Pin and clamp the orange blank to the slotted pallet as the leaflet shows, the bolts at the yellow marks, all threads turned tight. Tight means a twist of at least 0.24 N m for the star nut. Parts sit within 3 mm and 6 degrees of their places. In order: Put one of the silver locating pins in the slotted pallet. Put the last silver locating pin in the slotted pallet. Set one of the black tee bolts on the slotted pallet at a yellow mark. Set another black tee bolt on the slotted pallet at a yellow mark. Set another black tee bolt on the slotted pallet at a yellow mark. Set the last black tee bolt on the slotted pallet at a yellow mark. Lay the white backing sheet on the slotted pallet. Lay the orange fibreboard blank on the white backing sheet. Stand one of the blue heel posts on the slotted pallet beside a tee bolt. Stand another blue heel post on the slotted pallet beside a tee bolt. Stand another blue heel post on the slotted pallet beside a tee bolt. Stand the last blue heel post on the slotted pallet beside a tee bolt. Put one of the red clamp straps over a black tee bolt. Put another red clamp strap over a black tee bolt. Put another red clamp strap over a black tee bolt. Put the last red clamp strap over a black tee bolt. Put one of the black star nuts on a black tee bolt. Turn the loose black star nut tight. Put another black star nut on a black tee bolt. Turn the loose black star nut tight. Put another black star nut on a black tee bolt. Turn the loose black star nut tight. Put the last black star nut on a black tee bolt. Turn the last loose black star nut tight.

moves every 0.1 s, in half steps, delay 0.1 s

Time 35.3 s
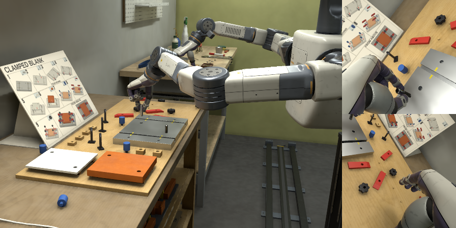C517 R513583671500600500406500467096t515488623i521606624m504606625r487607622l472604602e615548691 L475603596497600502580503440000t515464623i516443625m507455563r490457556l478458551e529559505

L497528512
L500522502502500502500
L500512500
hold
L500500500
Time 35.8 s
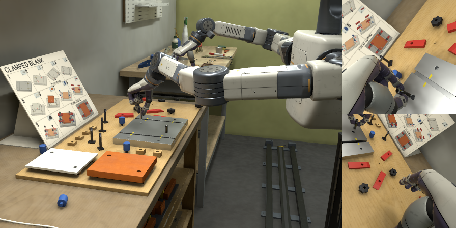C517 R513583670500600500406500467096t515488623i521606624m504606625r487607622l472604602e615549691 L475607599496600502580505440000t515464623i516443625m507455563r490457556l478458551e530561506

hold
L500502500
L500508500
L500514500
L500516500
L500514500
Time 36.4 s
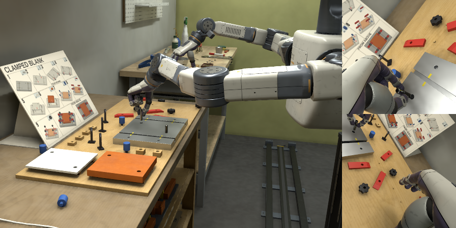C517 R513583670500600500406500467096t515488623i521606624m504606625r487607622l472604602e615549691 L475609599496600502580505440000t515464623i516443625m507455563r490457556l478458551e530562506

L500514500
L500512500
hold
hold
hold
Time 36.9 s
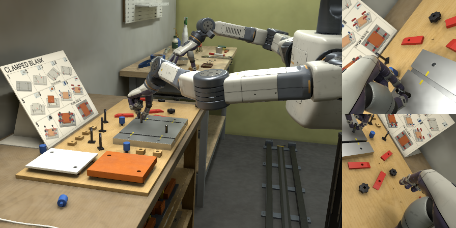C517 R513583670500600500406500467096t515488623i521606624m504606625r487607622l472604602e615549691 L475612599496600502580505440000t515464623i516443625m507455563r490457556l478458551e530564507

L500506500
L500512500
L500516500
L500514500t502495499i501504499
L500510500t500498500i500501500
